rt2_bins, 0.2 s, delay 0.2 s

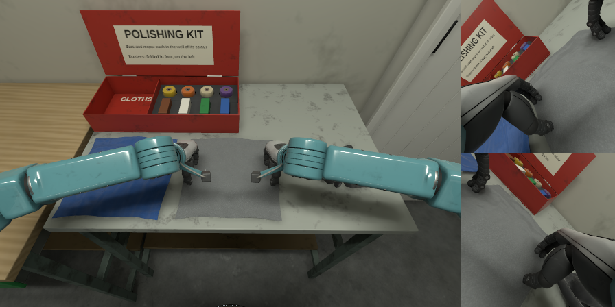R 489 -111 838, 0 0 -100, 100 6 0, 50, tips 15 14 125, 21 80 125, 4 80 125. L 493 107 838, 0 0 -100, -100 8 0, 50, tips 15 -14 125, 21 -79 126, 4 -80 126. Base. Head 0 52. Camera 145 0 1353, 62 0 -78, 0 -100 0

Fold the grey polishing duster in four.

0 128 128 127 128 128 128 124 128 128 128 128 127 128 129 127 128 128 128 127 128 128 128 125 128 127 128 128 129 128 128 130 128 128 128 128 128 128
